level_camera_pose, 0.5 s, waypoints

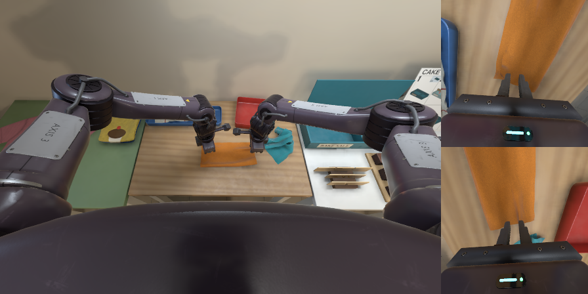R 148 702 365, 0 100 7, 0 -7 100, 18. L -56 702 363, 0 100 7, 25 7 -97, 17. Base. Head 0 62. Camera 756, 0 88 47, 100 0 0
R537676341500600507500493600018 L486675341500600507525507403017 B500500500 E500500

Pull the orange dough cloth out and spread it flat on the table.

R537676341500600507500493600008 L486675341500600507525507403008
